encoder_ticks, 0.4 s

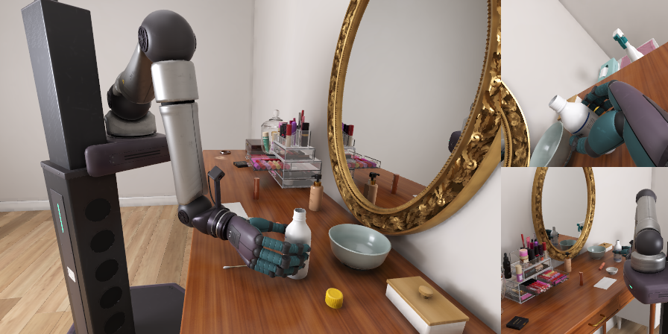R joints 106 71 6 106 164 80 -98, 42 -578 71, 64 -76 -12, -77 -64 0, 49, tips 15 15 124, 21 79 126, 4 79 125, -12 81 122, -28 82 109. Torso joints 662. Camera -354 -749 328, 78 56 -26, 59 -81 2
3251,2857,2113,3251,3913,2954,928,49,15,15,124,21,79,126,4,79,125,-12,81,122,-28,82,109,662

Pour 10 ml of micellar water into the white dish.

3251,2856,2112,3252,3913,2953,928,45,15,12,124,21,71,125,4,72,125,-12,72,122,-28,72,109,662
